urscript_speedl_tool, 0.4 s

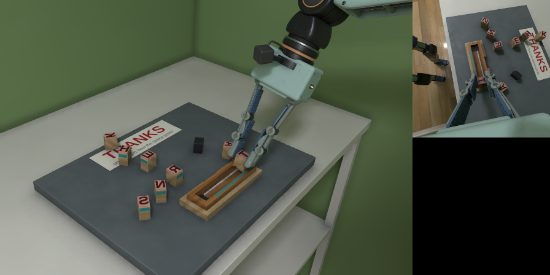R 93 412 608, -38 89 -23, -77 -17 62, 23. Camera 493, 3 54 84, 100 -6 0

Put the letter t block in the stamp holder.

speedl(in_tool([-0.011, 0.010, 0.012, 0.31, -0.01, 0.12]), a=5)
rq_move(255)
